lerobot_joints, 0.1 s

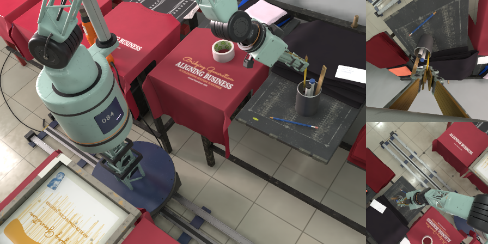R joints -23 33 125 123 26 -158, 722 421 210, 38 55 -74, -86 50 -7, 5. Torso joints 233. Base. Camera 1091 -427 1127, -48 39 -79, 78 61 -17
{"j1.pos": -22.6, "j2.pos": 33.1, "j3.pos": 124.8, "j4.pos": 123.4, "j5.pos": 25.8, "j6.pos": -158.0, "grip.pos": 3, "t1.pos": 233.1, "forward.pos": 0.0, "left.pos": 0.0, "turn_left.pos": 0.0}

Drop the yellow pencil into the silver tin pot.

{"j1.pos": -22.9, "j2.pos": 36.1, "j3.pos": 125.7, "j4.pos": 131.2, "j5.pos": 27.7, "j6.pos": -166.1, "grip.pos": 0, "t1.pos": 233.1, "forward.pos": 0.0, "left.pos": 0.0, "turn_left.pos": 0.0}
